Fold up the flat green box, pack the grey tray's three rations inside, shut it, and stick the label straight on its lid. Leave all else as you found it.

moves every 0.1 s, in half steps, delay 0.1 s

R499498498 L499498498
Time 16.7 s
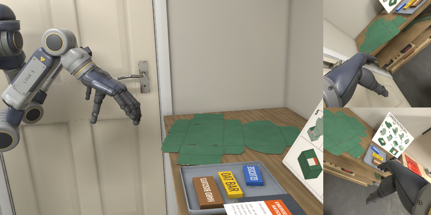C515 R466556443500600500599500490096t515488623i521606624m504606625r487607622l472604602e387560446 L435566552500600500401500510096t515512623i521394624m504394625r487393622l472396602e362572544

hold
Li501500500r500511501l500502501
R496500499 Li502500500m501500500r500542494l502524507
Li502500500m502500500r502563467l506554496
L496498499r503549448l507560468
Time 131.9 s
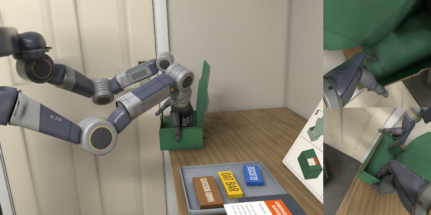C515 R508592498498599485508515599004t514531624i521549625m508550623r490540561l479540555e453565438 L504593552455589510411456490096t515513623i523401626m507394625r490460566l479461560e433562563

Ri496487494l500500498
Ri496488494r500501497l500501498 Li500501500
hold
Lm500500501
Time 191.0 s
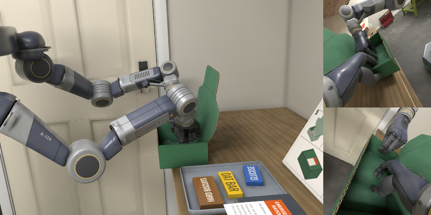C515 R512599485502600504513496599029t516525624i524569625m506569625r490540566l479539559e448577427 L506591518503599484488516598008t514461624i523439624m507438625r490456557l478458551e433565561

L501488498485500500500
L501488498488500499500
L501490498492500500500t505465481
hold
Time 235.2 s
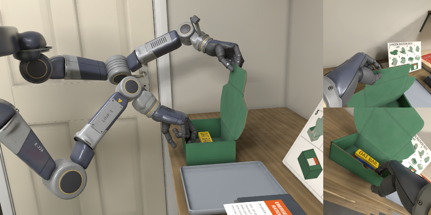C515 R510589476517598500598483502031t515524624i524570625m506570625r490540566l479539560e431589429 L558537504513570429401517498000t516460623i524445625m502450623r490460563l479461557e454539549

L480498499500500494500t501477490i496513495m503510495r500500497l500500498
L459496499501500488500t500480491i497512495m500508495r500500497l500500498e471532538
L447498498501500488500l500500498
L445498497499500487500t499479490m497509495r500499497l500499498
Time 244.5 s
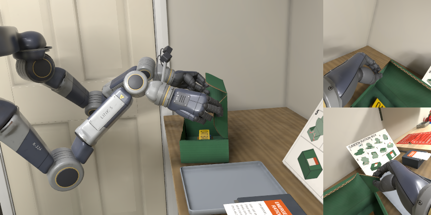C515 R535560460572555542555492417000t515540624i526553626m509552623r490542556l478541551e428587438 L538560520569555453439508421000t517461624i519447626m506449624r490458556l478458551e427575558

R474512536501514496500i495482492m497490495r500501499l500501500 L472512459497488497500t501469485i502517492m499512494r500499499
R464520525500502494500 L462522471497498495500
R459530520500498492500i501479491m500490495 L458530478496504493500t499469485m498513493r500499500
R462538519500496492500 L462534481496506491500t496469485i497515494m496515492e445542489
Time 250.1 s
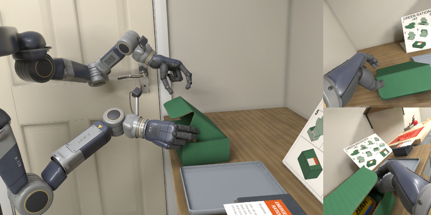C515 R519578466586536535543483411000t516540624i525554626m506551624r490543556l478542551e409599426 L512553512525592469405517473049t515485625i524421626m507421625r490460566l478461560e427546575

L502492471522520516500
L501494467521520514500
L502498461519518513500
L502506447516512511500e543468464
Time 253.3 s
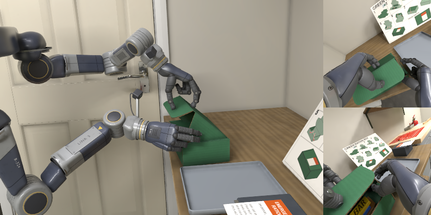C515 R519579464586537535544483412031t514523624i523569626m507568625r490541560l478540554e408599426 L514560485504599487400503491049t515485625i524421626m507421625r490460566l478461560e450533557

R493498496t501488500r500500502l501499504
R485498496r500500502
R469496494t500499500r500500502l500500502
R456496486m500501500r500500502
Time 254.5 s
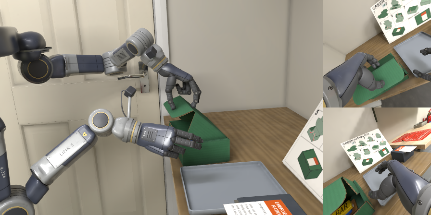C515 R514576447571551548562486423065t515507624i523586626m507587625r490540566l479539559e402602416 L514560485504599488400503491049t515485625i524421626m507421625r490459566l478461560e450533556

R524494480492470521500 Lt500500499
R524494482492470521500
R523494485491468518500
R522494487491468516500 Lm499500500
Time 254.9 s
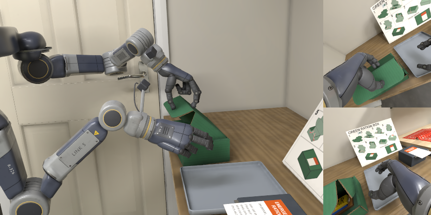C515 R519576443551563559580493440065t515507624i523586626m507587625r490540566l479539559e412599420 L514560485504599488400503491049t515485624i524421626m507421625r490460566l478461560e450533556

R522496489491470512500 Lt500500501
R524500496490470508500
R524502502489468503500
R525504507488466499500
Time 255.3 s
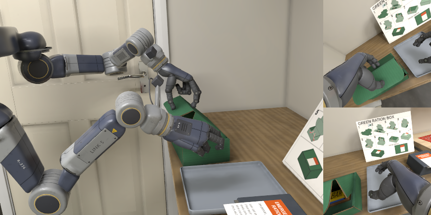C515 R524576442530571564592496461065t515507624i523586626m507587625r490540566l479539559e425595421 L514560485505599488400503491049t515485625i524421626m506421625r490460566l478461560e450533556

R526506509487468494500
R525506513488468492500
R525506515488468492500
R525506515488468492500
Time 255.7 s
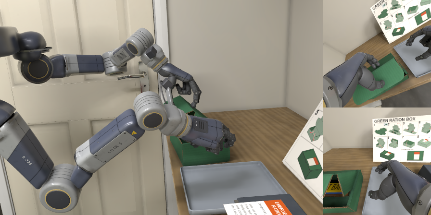C515 R529577445517576563598490486065t515507624i523586626m507587625r490540566l479539559e433591420 L514560485504599488400503491049t515485625i524421626m506421625r490459566l478461560e450533556

R527506516490466491500 Lt500500499
R527508516490466491500
R524508517488468491500
R524506517488468492500 Lm501500500
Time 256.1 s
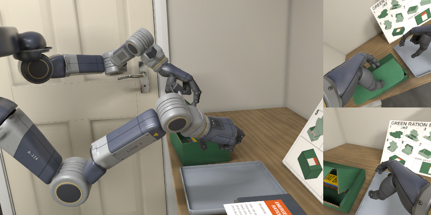C515 R535580448506581559598484513065t515507624i523586626m507587625r490540566l479539559e441586418 L514560485504599488400503491049t515485624i524421626m506421625r490460566l478461560e450533556

R526506518488468492500 Lt500500501
R526506518488468491500
R522510518490470491500
R519512522489474493500
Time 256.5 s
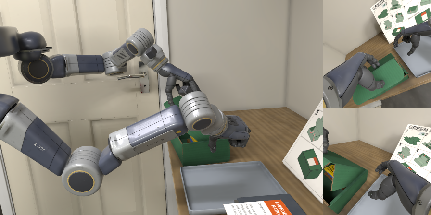C515 R541581452497586551590480538065t515507624i523586626m507587625r490540566l479539559e449578416 L514560485504599488400503491049t515485625i524421626m507421625r490460566l478461560e450533557

R512518532493482496500
R506524539497488497500
R498530545 Lt500500499
R496530545
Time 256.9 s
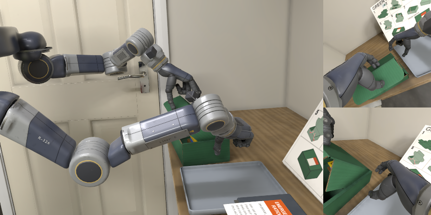C515 R543586459493588547584480551065t515507624i523586626m507587625r490540566l479539559e454573417 L514560485504599488400503491049t515485625i524421626m507421625r490460566l478461560e450533557

R497520528
hold
R498498499
Lt500500501m499501501
hold
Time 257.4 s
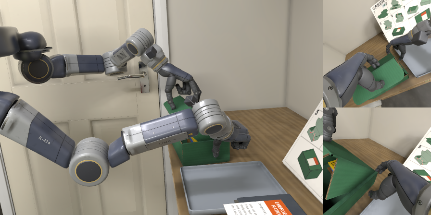C515 R543590464493588547584480551065t515507624i523586626m507587625r490540566l479539559e452574419 L514560485505599488400503491049t515485624i524421626m507421625r490460566l478461560e450533557

Lm499501500
R496496501
hold
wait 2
R491502504 Lm500501500
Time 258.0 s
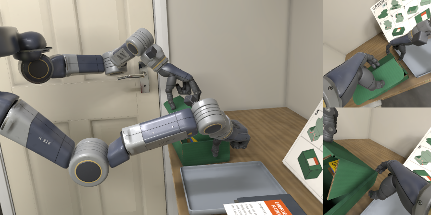C515 R543590465493588547584479550065t515507624i523586626m507587625r490540566l479539559e452574419 L514560485505599488400503491049t515485625i524421626m506421626r490460566l478461560e450533557

R481506509 L498500499501500498500t500500499
R478510513498498499500 L496506501502498486500
R481510509 L492512500503494474500m501501499
R488504505 L490514499503494468500
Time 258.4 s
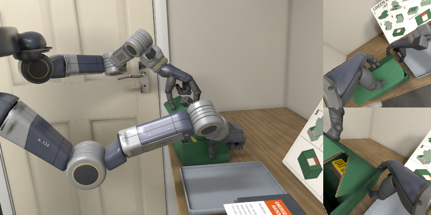C515 R540591466493588546584480551065t515507624i523586626m507587625r490540566l479539559e450577420 L514561485509599488401508491049t515485624i524421626m506421625r490460566l478461560e450534557

L490516499503496466500e485522517
L490520499503496466500e486524515
Ri501498500 L492520500501496467500m500500501e487526509
L498522499501496473500
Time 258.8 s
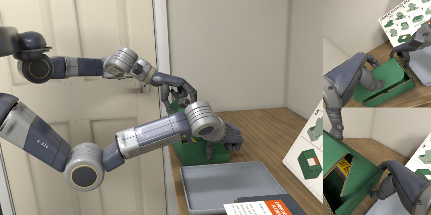C515 R539592467493589546583480551066t515507624i523588625m507587625r490540566l479539559e449578420 L513564485534594492406532488048t515485624i524421626m507422625r490459566l478461560e447538560

L506526500501498482500t500500501
L515526500502500494500m499501500
Ri501497500 L520522501500502508500
L522518502499502518500
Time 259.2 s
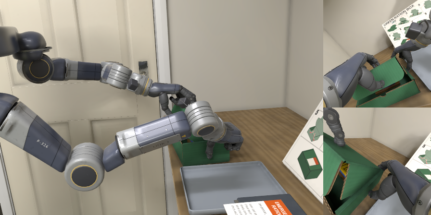C515 R539592467493588546584480551066t515507624i524588625m507587625r490540566l479539559e449578420 L515569485545589493411544487049t515485624i524421626m506421625r490460566l478461560e445543561

L522516502499502520500
Ri501496500 L515518500e502500499
Ri501495500 L504524501499500496500t501494500i500502500m500502500e496512501
L494526500500498485500t502490499i500504499m500504499r500500501l500499498e491524504
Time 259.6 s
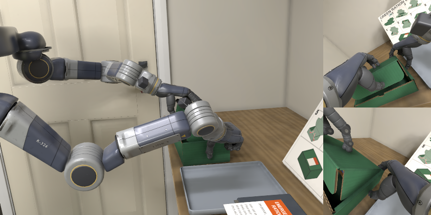C515 R539592467494589546584480551066t515507624i523589625m507587625r490540566l479539559e449578420 L518572486535593492407534488053t513490625i524421626m506422625r490460564l478461560e446542560

Ri501495500 L490524499500498484500r500500498e489530503
Ri501494500 L490518497499498489500i500502500l501500497e494520500
Lr500500497l501500498e498508499
Ll500500498
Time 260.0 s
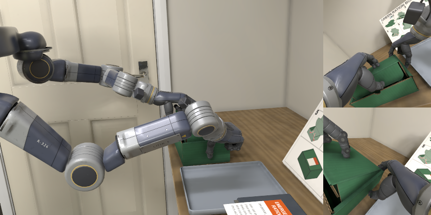C515 R539592467494589546584480551066t515507624i523588625m507587625r490540566l479539559e449578420 L517576486544589493411543487049t514487624i524424625m506422625r490459563l479460557e444546561

Lr500499498l500499498
Rt500497500i501497500m500503500 L498504499t502494500m500504500r500499498l500499498
Ri501498501 L487502503499506510500t502495500i500499500m500503500
Rt500498500 L478502504499512520500t501497500
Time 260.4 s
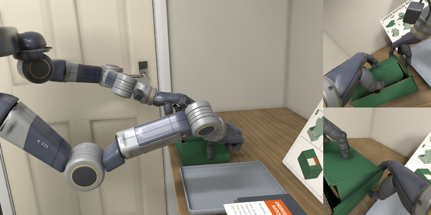C515 R539592467493589546584480551068t515505624i523588625m507588625r490540566l479539559e449578420 L516577486544589492411543487049t514487624i524424625m506421625r490459560l479459554e444546561

Ri501499501 L477508502499510525500m500504500r500500501l500500501
R499496498 L479516501499506525500t500494500i500502500m500507499
R505488481i500502499 L486522498507504521500t500493500i500503500m500508499r499500500l501500500
R510476463i499503499 L492526498515502514500r499500498l501500499
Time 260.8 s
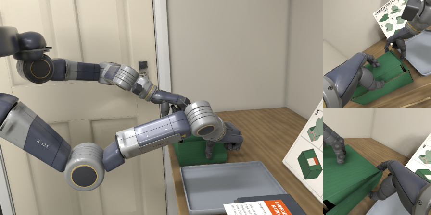C515 R539592467493589546583480551069t515504624i525586626m507589625r490540566l479539559e449578420 L512579486529595490404528493048t515484625i524423625m507418626r490459561l478459555e443544563

R503460449 L493524496516500509500t500495499i500502500m499508499r500499498l500500498
R492446444 L495522496515500506500t500497499l500500499e517488482
R485438440501502498500 L496526499t500499500r500500501e509496488
R481440441499504498500 L498530499t500501501i500498500m500502500l501501502e504506493
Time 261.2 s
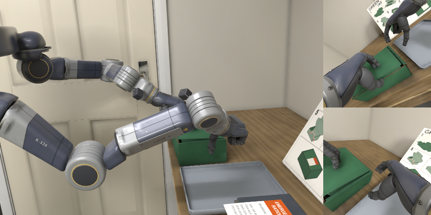C515 R539582456494588546583479551070t515504624i524589625m507589625r490540566l479539559e452575417 L511581486524597500403524497043t515481624i524424625m506421625r490458559l478459553e446541560

R475454446493510494500 L500530500i500501500m500505500r500501502e502510494
R472466451491516489500 L500520500t500499500m500504500r500501502l500501502e499512498
R469480454489520487500 L498520501t500499499r500501502l500500502
R471492455488524484500 Lr500500502
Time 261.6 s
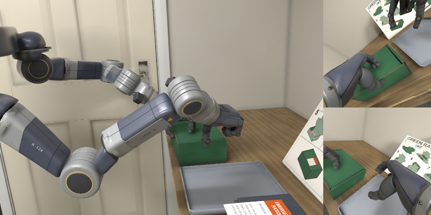C515 R534572444504591542587476544070t515504624i524589625m507589625r490540566l479539559e450578413 L511584486525597500403525497045t515484625i524425625m506422625r490459562l479461556e446541560

R472496457486526484500 Lt500499500r500500502l500500502
R470494459486526484500
R470494459486526484500 Lr500500501
R470494459484526483500 Lt500499500r500500501
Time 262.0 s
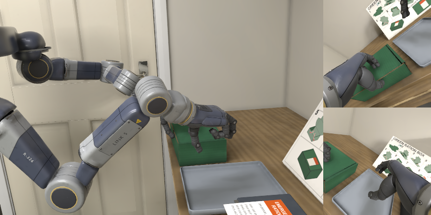C515 R528571433524592530590468529070t515504624i524589625m507589625r490540566l479539559e441586412 L511584486525597500403525497046t515484624i524425625m506423625r490459564l478461558e446542560

R471494461484526483500
R471494461486524484500
R472496459486524482500
R473496462486524484500
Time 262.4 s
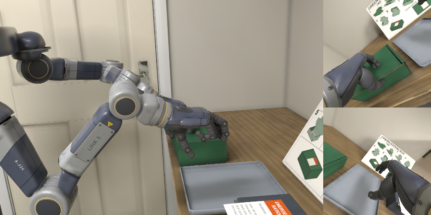C515 R523570423541590514589458515070t515504624i524589625m507589625r490540566l479539559e431593411 L511584486525597500403525497046t515484624i524425625m506423625r490459564l478461558e446542560

R483496477492516492500
hold
R502500501498500499500 Ll501500501
hold
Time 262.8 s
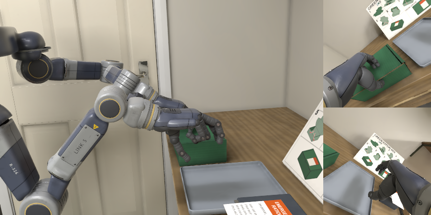C515 R520569419547588505588453509070t515504624i524589625m507589625r490540566l479539559e425596411 L511584486525597500403525497046t515485624i524425625m506423625r490459564l478461558e446542560

R500502500
R498502493501500498500t500505500i500495500m500496500
R488510459502500486500t500513500i500487500m500488500 L498514501t500501500i500498500m500501500r500500501
R478518421503500472500t500513500i500487500m500488500 L498508501t500502500i500495500m500498500
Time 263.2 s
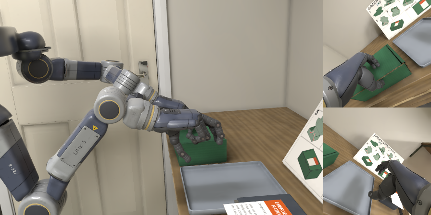C515 R520569418549587505587451510065t515507624i524586625m507587625r490540566l479539559e424596411 L511584486525597500403525497046t515485624i524425625m506422625r490459565l479461559e446542560

R472520403503500466500t500512500i500488500m500488500 L498502499t500503500i500494500m500496500l500500501
R471518401504500464500t500509500i500495500m500495500 L496492499i500494501m500496501
R470520403504502464500t500502500i500495500m500495500 L496470501i500496500
R470522403503502466500t500502500m500496500 L493450504501502502500i500499500e503470505
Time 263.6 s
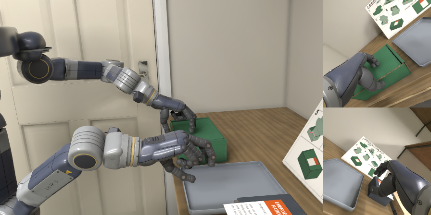C515 R515573397569572507571430508037t515522624i524573625m507574625r490540566l479539559e406602408 L511582486523597501403523497054t515487624i524419626m506419625r490459566l479461560e446541560

R472520405503502466500i500499500m500498500 L496452514501508502500e490470520
R479520411503500468500t501512498i499495499m500495498r500501498l500500499 L503464528501516502500e477476531
R494526432503500474500t500502500i500499500m500499500r500501500l501500500 L511478542503526505500e463482544
R510528457501500482500t500509498i500495499m500495499r500500499l500500499 L519488553502534507500e454492548
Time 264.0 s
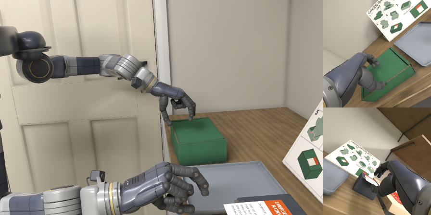C515 R511578376584553508553415505026t516527623i523568625m507569624r490540565l479539559e396602410 L511574490521598500402521506055t515488624i524418625m506418626r490459566l479461560e444536564

R526530480501500490500t499496501i501502501m500501501r500500501l500500501 L522492558502536507500e452490545
R535532495 L520494557502536507500e456488540
R524520502 L520494557503536505500
R507506504i500501500 L520492557503536505500
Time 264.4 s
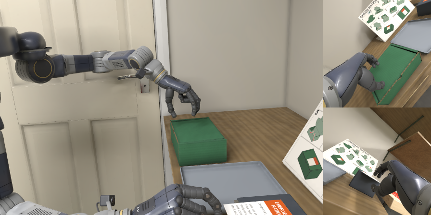C515 R517585373588547509547412504029t515525624i524569626m507569625r490541566l479539560e400602408 L515572502515599497406515532055t515488624i524418625m506418626r490459566l479461560e434533573

L518492557502536507500
L520492557502536507500
L520494555503536505500
L518494555505538505500
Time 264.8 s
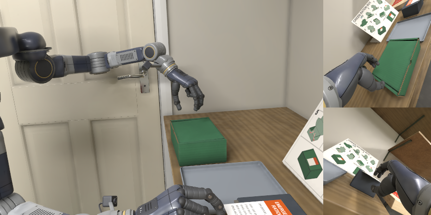C515 R518585373588547508547412504030t515524624i524570626m507569625r490541566l479539560e401602408 L520570515509599495418510556055t515488624i524418625m506418626r490459566l479461560e430534576

L518494555505538505500
L518494548503534505500
L511496530501522502500e521494485
Le510488494
